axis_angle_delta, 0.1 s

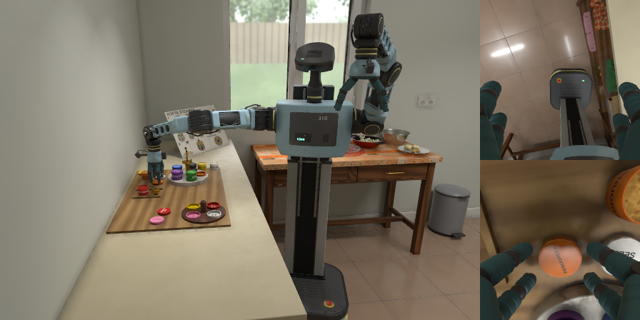R 115 -718 42, 0 0 -100, -98 -19 0, 52, tips 19 -34 131, 19 34 131, -19 33 131, -19 -34 131. L 499 114 454, 0 0 -100, 0 -100 0, 112, tips 19 66 131, 19 -66 131, -19 -66 131, -19 66 131. Base. Camera 1562 -68 605, -94 -16 -30, -17 99 0

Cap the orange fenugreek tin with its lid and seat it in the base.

right position: -0.1 0.0 -1.7; rotation: -0.93 -0.19 -0.31 0.2; gripper: 5.2; index: 0.0 0.0 0.0; middle: 0.0 0.0 0.0; ring: 0.0 0.0 0.0
left position: 0.0 0.0 0.0; rotation: 0.89 0.46 -0.06 0.1
base: 0.0 0.0 0.0
